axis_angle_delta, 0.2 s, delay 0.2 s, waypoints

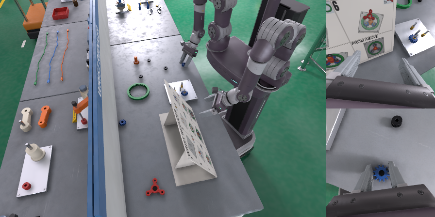R 181 -346 20, 52 7 -85, 15 -99 1, 39. L 356 92 112, 44 -55 -71, -78 -62 1, 94. Base. Camera 873 603 974, -30 -56 -77, -85 52 -4

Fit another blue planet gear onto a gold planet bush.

right position: 0.2 -0.1 1.3; rotation: 0.96 0.28 0.04 0.2; gripper: 0.0
left position: 0.0 -0.1 0.0; rotation: 0.50 0.13 -0.85 0.5
base: 0.0 0.0 0.0
